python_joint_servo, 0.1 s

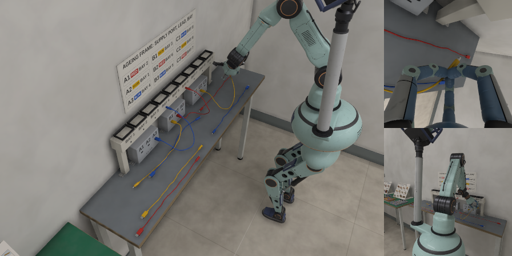R joints -14 25 119 104 -37 -3, 487 -23 132, 37 -49 -79, -21 -87 45, 0, tips 0 -8 133, 6 3 130, -6 7 134. Torso joints 278. Base. Camera -125 1416 1178, 37 -62 -69, -86 -51 0
arm.servo_j([-0.238, 0.443, 2.080, 1.812, -0.651, -0.056])
arm.gripper.move(0.000)
arm.move_thumb(0.000, -0.008, 0.133)
arm.move_index(0.006, 0.003, 0.130)
arm.move_middle(-0.006, 0.007, 0.134)
torso.move(0.278)
base.move(0.000, 0.000, 0.000)

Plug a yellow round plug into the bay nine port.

arm.servo_j([-0.222, 0.391, 2.127, 1.647, -0.570, -0.143])
arm.gripper.move(0.006)
arm.move_thumb(0.000, 0.007, 0.121)
arm.move_index(-0.009, -0.005, 0.117)
arm.move_middle(0.014, -0.008, 0.113)
